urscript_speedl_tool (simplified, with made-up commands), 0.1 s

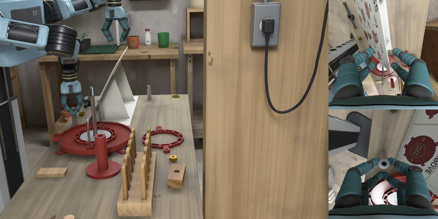R -397 524 1514, 0 100 0, 97 0 23, 15, tips 19 -14 130, 19 17 130, -19 4 131, -19 -7 131. L -211 245 1643, 0 100 -1, 98 0 -22, 38, tips 19 27 131, 19 -27 131, -19 -27 131, -19 27 131. Base. Camera 596, -1 33 94, 100 3 0

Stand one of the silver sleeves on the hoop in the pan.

right: speedl(in_tool([-0.109, 0.012, -0.127, 0.00, 0.00, 0.26]), a=5)
right: rq_move(255)
right: set_thumb([0.000, 0.000, 0.000])
right: set_index([0.000, 0.000, 0.000])
right: set_middle([0.000, 0.000, 0.000])
right: set_ring([0.000, 0.000, 0.000])
left: speedl(in_tool([0.000, 0.000, 0.000, 0.00, 0.00, 0.00]), a=5)
left: rq_move(168)
left: set_thumb([0.000, 0.000, 0.000])
left: set_index([0.000, 0.000, 0.000])
left: set_middle([0.000, 0.000, 0.000])
left: set_ring([0.000, 0.000, 0.000])
set_base([0.000, 0.000, 0.00])
